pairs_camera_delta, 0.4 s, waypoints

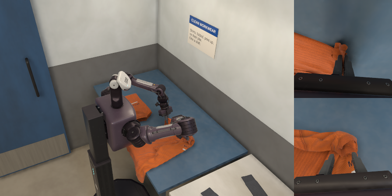R 280 291 1900, 35 47 81, 74 39 -55, 44. L 171 194 2099, 23 92 33, 79 -37 49, 4. Base. Camera 2237, -1 -81 -58

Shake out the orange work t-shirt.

R: position x=-20 y=-23 z=-66 rotation rx=-7.5 ry=-3.7 rz=+5.4 | L: position x=+0 y=+1 z=+0 rotation rx=+0.0 ry=+0.1 rz=+0.0 grip=-4 | base forward=+0 left=+0 turn_left=+0.0
